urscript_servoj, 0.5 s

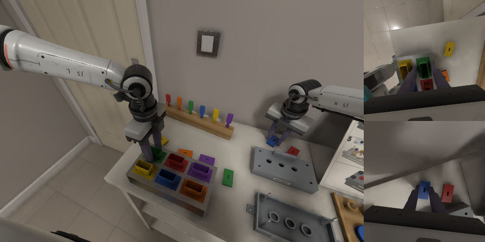R joints 95 20 -121 53 -78 65 -115, 644 -238 15, 15 -10 -98, -55 -83 0, 31. L joints 117 44 -125 117 -79 68 -32, 403 197 85, 0 0 -100, 99 -11 0, 46. Torso joints 389. Base. Camera 149 23 503, 70 21 -69, 28 -96 0
servoj([1.6519, 0.3468, -2.1135, 0.9285, -1.3531, 1.1369, -2.0027]) # right
rq_move(193) # right
servoj([2.0480, 0.7600, -2.1819, 2.0339, -1.3705, 1.1835, -0.5544]) # left
rq_move(163) # left
set_torso([0.389])
set_base([0.000, 0.000, 0.0000])

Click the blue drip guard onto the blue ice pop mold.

servoj([1.7680, 0.4073, -2.0904, 1.0968, -1.3663, 1.1820, -2.0470]) # right
rq_move(211) # right
servoj([2.0668, 0.7806, -2.1184, 1.9200, -1.2723, 1.2642, -0.7446]) # left
set_base([0.000, 0.000, -0.0005])
